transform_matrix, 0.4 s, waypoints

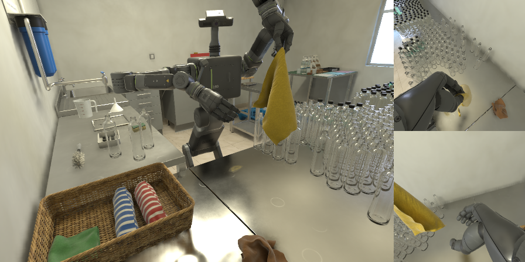R 474 -199 372, 18 80 -57, 97 -24 -2, 47, tips 15 16 124, 21 77 125, 4 78 125, -13 78 121, -27 80 109. L 520 -38 572, 37 -43 -82, -16 -90 40, 0, tips 15 -48 121, 22 -56 126, 4 -53 124, -12 -49 122, -27 -51 109. Base. Camera 1111 -640 604, -84 38 -38, 43 90 -4
right matrix: 0.157 0.970 0.184 0.474 0.554 -0.241 0.797 -0.199 0.818 -0.023 -0.575 0.372; gripper: 0.047; thumb: 0.015 0.016 0.124; index: 0.021 0.077 0.125; middle: 0.004 0.078 0.125; ring: -0.013 0.078 0.121; little: -0.027 0.080 0.109
left matrix: 0.913 -0.164 0.374 0.520 0.015 -0.902 -0.432 -0.038 0.408 0.400 -0.821 0.572; gripper: 0.000; thumb: 0.015 -0.048 0.121; index: 0.022 -0.056 0.126; middle: 0.004 -0.053 0.124; ring: -0.012 -0.049 0.122; little: -0.027 -0.051 0.109
base: 0.000 0.000 0.000

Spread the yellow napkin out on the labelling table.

left matrix: 0.913 -0.163 0.374 0.520 0.016 -0.902 -0.431 -0.037 0.408 0.400 -0.821 0.572; thumb: 0.018 -0.069 0.110; index: 0.020 -0.037 0.118; middle: 0.005 -0.048 0.122
